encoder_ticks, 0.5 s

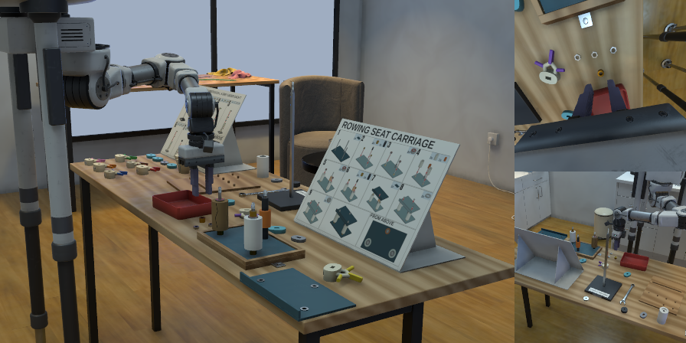R joints -36 94 100 143 96 81 -16, 482 -168 86, 0 0 -100, -100 2 0, 27. Torso joints 592. Base. Camera -299 -1731 539, 51 83 -23, 85 -52 0
1644,3119,3188,3671,3139,2965,1867,27,592,0,0,2048

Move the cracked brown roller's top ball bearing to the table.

1757,3192,3021,3617,2956,3018,1811,30,592,0,0,2048
